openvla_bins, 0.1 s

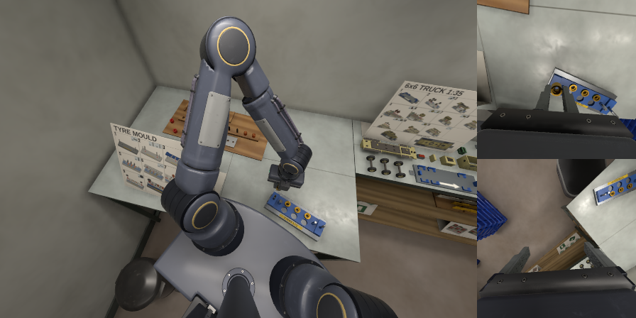R 558 210 360, 1 47 88, -62 -69 37, 110. L 158 103 704, 0 47 88, 97 22 -11, 23. Base. Head 35 61. Camera 1575, 0 -48 -88

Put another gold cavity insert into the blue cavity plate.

128 128 128 128 128 128 255 134 144 127 128 129 129 0 128 128 128 128 128
